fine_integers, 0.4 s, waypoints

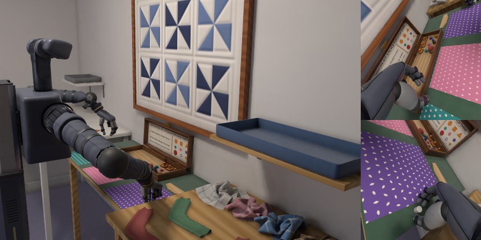R 394 -258 17, 0 0 -100, 76 65 0, 26, tips 15 27 125, 24 67 125, 6 67 125, -10 40 66, -21 39 60. L 445 355 178, 0 0 -100, -72 70 0, 29, tips 14 -25 125, 24 -69 125, 7 -69 125, -10 -40 66, -21 -39 60. Base. Camera -215 -1473 705, 52 82 -23, 85 -53 1
39449,-25811,1670,13102,28550,-68,2563,1472,2656,12468,2375,6726,12539,586,6712,12520,-962,4004,6614,-2098,3910,5971,44478,35485,17808,-12248,28907,-58,2925,1449,-2485,12458,2420,-6907,12512,670,-6911,12537,-993,-4000,6579,-2114,-3879,5974,0,0,0

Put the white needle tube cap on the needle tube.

39448,-25811,1536,13095,28543,-67,1550,1472,3256,12468,2375,6226,12539,586,6212,12520,-960,4045,6579,-2162,3918,5917,44476,35490,17806,-12248,28907,-58,2934,1461,-2463,12461,2418,-6914,12510,668,-6918,12534,-997,-4007,6574,-2086,-3871,5981,3,0,-2
